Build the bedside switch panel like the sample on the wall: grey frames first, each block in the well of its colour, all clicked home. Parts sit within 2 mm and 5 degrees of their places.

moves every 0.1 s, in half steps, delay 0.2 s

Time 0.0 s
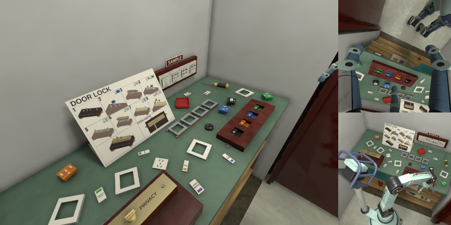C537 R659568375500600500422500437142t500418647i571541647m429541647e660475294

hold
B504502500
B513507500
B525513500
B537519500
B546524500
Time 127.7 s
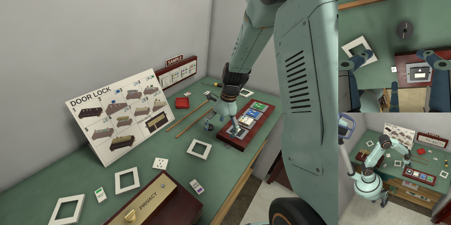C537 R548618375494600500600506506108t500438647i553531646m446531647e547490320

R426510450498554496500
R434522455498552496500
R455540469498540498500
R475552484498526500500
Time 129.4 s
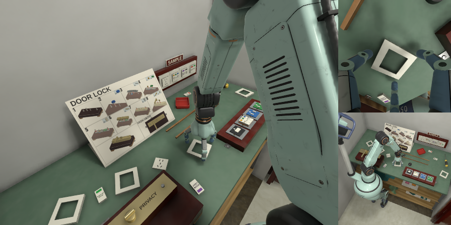C537 R527629360500600500587500450108t500438647i553531646m446531647e533491318

Rt500508500i499500500m499501500
Rt500495500i497499500m503499500
Rt500499500i491496500m508496500
Rt500504500i485492499m514492500
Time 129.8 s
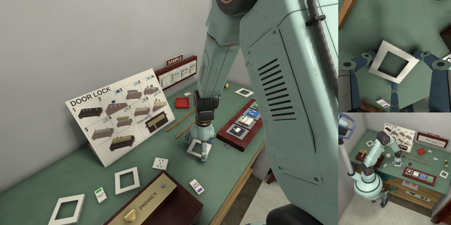C537 R527632360500600500587500450096t500446647i549528646m449529647e532493321

R500504500t500507500i485492499m515492500
hold
hold
R498492500
R500478500
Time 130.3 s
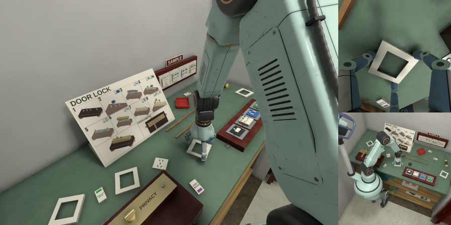C537 R527632360500600499587500450094t500445647i547526646m450528646e532493321

R506450502i485495499
R515430507500502500500
R542438523500508500500
R571462539500510500500
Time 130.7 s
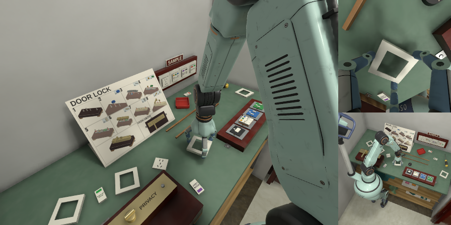C537 R528625361500600500587500450094t500445647i547525646m450527647e534490317

R599482555500512500500
R611496560500514500500
R615500561500514498500
R615500561500512498500
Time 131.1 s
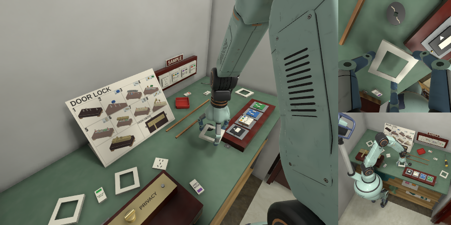C537 R545618370499600500582501443094t500445647i547525646m450527647e541487314

R617500561502512498500
R617502561502514498500m515495499
R611502558502514498500
R594504551500512498500
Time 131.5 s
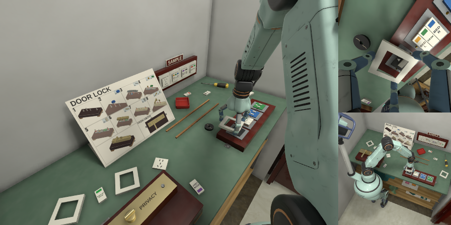C537 R570617383499600500576501435094t500445647i547525646m450527647e553493323

R565514535500508500500
R536524519502506500500
R515518507
hold
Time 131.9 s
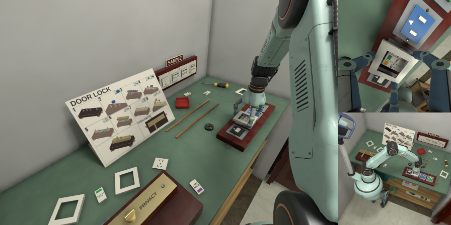C537 R588620393499600500571501430094t500445647i547525646m450527647e563501330

R500500500
hold
hold
hold
R498500500
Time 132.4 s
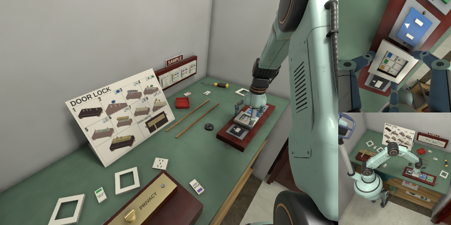C537 R589621393500600501570501429094t500445647i547525646m450527647e564502332

Ri485496499m515496499
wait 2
R500502498
R500504498500502500500
R500506500
R500508500
R500508500
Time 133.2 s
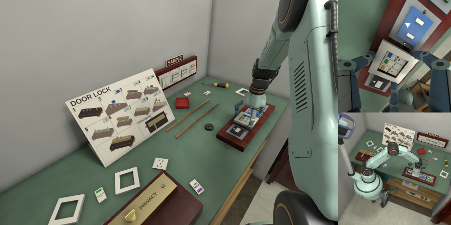C537 R589622393500600501570501428094t500445647i547525646m450527647e564503332

R500506500
R500504500m516496499
hold
hold
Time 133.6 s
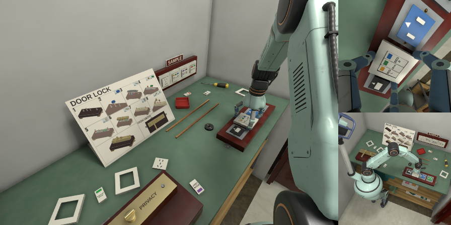C537 R589623393500600501570501428094t500445647i547525646m450527647e565503332

hold
Rt500503500i492498500m508498500
R500502500t500499500i499500500m500499500
R500500500t500498500i502501500m498501500
R500496500t500496500i503502500m497502500
R500488500t500496500i503502500
R500484500t500507499i493498500m506498500
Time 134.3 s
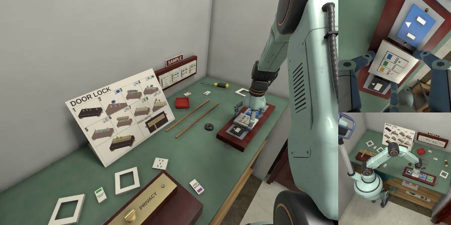C537 R589623393500600501570501428097t500444647i549526646m449528646e565503332

R500488498t500514499i489495500m511495500
R500494496498500500500t500512500m511495500
Rt500504500i495498500m505498500
Rt500502500i497499500m504497500
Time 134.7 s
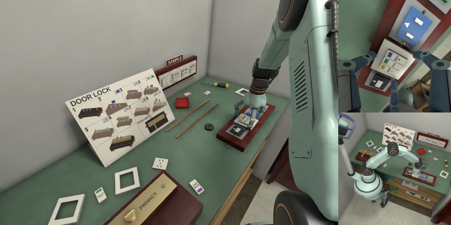C537 R589621393500600501570501428089t500449646i545525646m453527647e564502331

Rt500502500i496498500m504498500
Rt500506499i492495499m508495499
Rt500502500i498499500m502499500
R500502500t500499500i502502500
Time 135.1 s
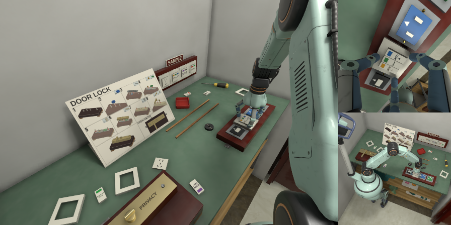C537 R589621393500600500570500428074t500455646i538522646m460523647e564502331

R500506500
R500510500
R500514500
R500518500
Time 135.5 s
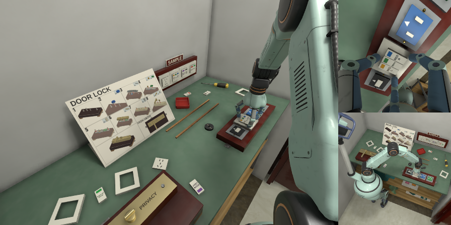C537 R589622393500600500570500428072t500456646i538522646m462522646e564502331

R500522500i501500501m499500501
R500526500500500500500t500499501i502500501
hold
Rm499501502
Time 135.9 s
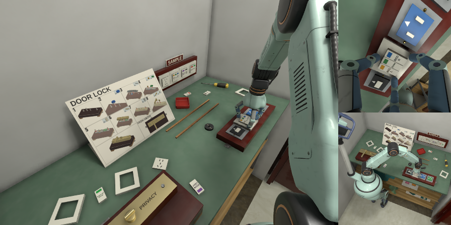C537 R589622393500600500570500428072t500456646i538522646m461522645e564503332

Ri502500502
Ri503500502
R500524500t500496500i505501502m497502502
R500514500i505502501m496503502
R500504498t500495500i506502501
R500486498t500498500i507503501
R494472496t500505500i498498501m502499501
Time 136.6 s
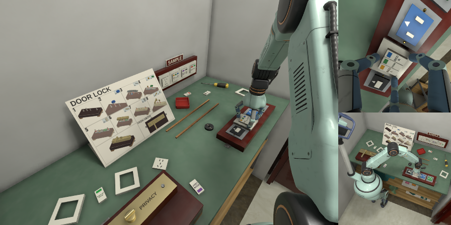C537 R589622393500600500570500428074t500453647i538522646m462522646e564503332

R473474488502494502500t500505500i496498499m504498499
R446490476502488502500t500505500i496498499m504497499
R417498464502486502500t500501500m501499499
R396500456502484502500t500505499i493497499m506496499
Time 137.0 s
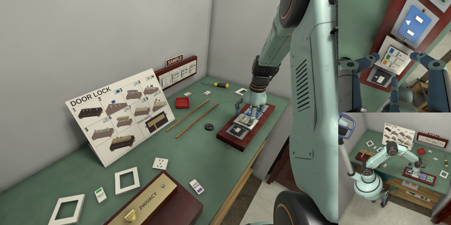C537 R586618391499600500571501430074t500455647i540522647m461522647e563500329

R388500451502484504500t500502500i497499500m502499500
R384500449502484504500t500507499i492496499m508496499
R382500449502484504500t500500501i501500500m499501500
R384500451500484506500
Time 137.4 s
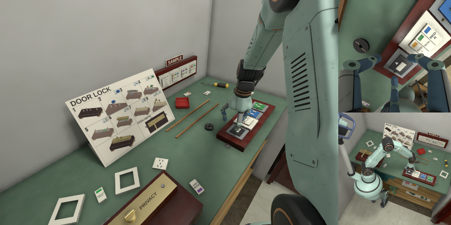C537 R565618382498600502579503438064t500459646i535520646m466520646e552493323

R384500451500484506500
R384500449500482506500t500499500i501501501
R386500451502482504500
R384500451502484504500
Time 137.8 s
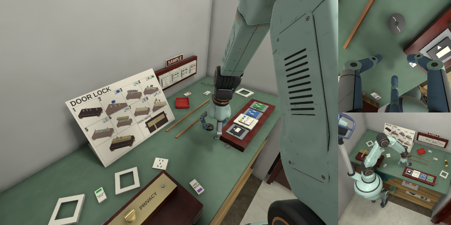C537 R539618371495600504585506448064t500460647i535520646m466520646e541487315

R382500449500484506500
R382500451500484506500
R382500449500484506500
R382502451500482506500
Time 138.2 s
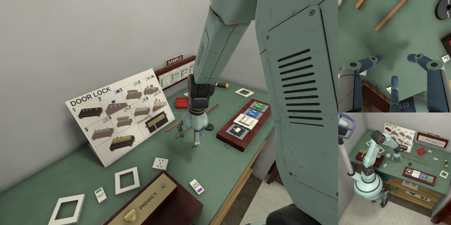C537 R514618360492600504591509460065t500459647i535520647m465520646e532485308

R390508454500482506500
R405518459500484506500
R432538473498490504500
R463550487498494504500
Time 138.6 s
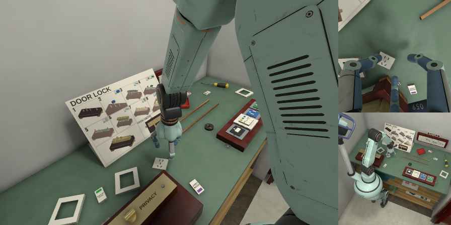C537 R490618349489599504595512472065t500459647i535520647m465520646e523485304

R486534495
R496510500
R500500500
R500500500500500500500
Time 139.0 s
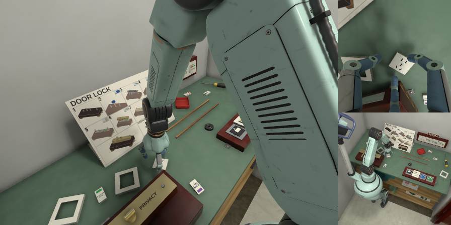C537 R480626345487599503596514478065t500459647i535520647m465520646e515490307

hold
hold
hold
R502506500
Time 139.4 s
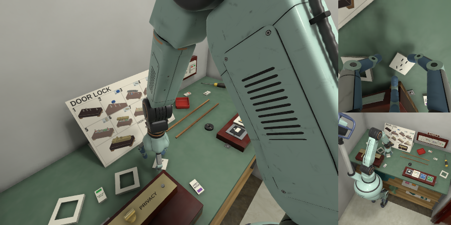C537 R479626345486599503596514478065t500459647i535520647m465520646e515490308

R504512500
R502522500
R502526500t500505500i495497500m504497501
R500522500m508495501
R500516500t500506500i495497500m504498500
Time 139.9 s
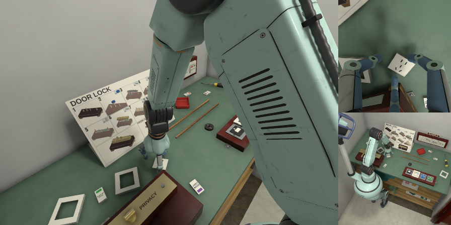C537 R480629345486599503596514478065t500459647i535520647m465520646e514491309

Rt500506500i499500500m501500500
Rt500502499i497499499m503499499
Rt500503498i493497498m508497498
Rt500505498i489494497m512494497
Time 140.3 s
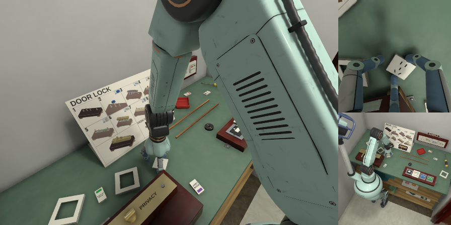C537 R480632345486599503596514477055t500466647i532518647m468517646e513493311

hold
R498504500
Rm510497498
hold
